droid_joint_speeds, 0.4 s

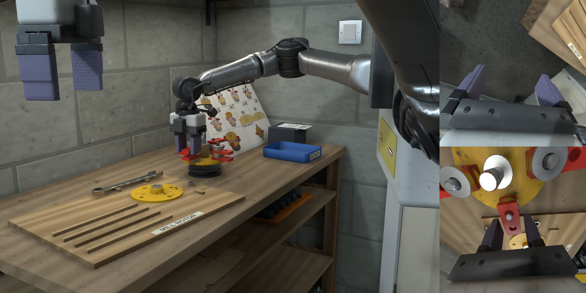R joints 103 52 -116 86 -80 75 -38, 578 -374 97, 0 0 -100, -93 36 0, 41. L joints -32 137 37 91 129 -85 27, 516 347 352, 0 0 -100, 0 -100 0, 94. Torso joints 425. Base. Camera 214 846 404, 21 -95 -23, -98 -21 -1

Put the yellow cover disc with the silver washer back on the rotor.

[0.11, -0.06, 0.08, 0.00, 0.06, 0.16, -0.03, 0.48, 0.00, 0.00, 0.00, 0.00, 0.00, 0.00, 0.00, 0.00, 0.000, 0.000, 0.000, 0.000]
